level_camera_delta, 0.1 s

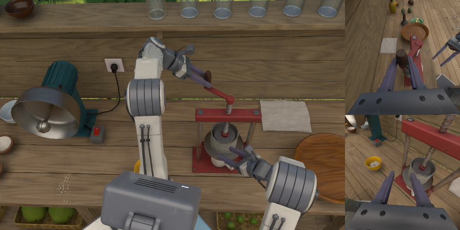R 156 1000 583, -51 53 68, 80 0 60, 44. L 91 814 779, 76 65 1, 2 -1 -100, 27. Camera 1292, -4 79 61, 100 5 0

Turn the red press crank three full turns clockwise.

R501500500500500500500 L560500534500495499490
